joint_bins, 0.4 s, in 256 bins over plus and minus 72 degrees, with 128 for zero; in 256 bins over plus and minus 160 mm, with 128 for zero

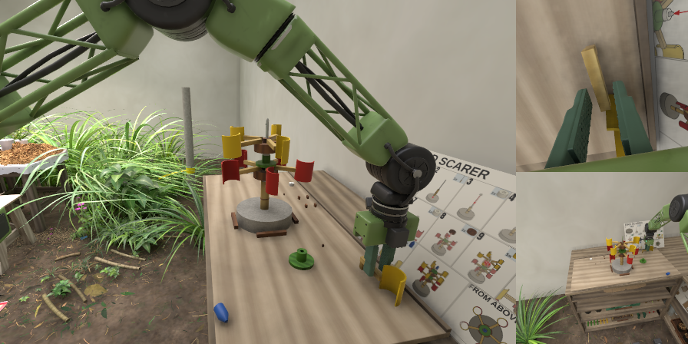R joints 14 56 74 0 50 -98, 1009 -241 38, -1 0 -100, 99 -11 -1, 26. Torso joints 591. Base. Camera 616 -593 413, 31 90 -32, 95 -32 3

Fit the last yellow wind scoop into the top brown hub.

128 129 128 128 127 128 63 128 128 128 128
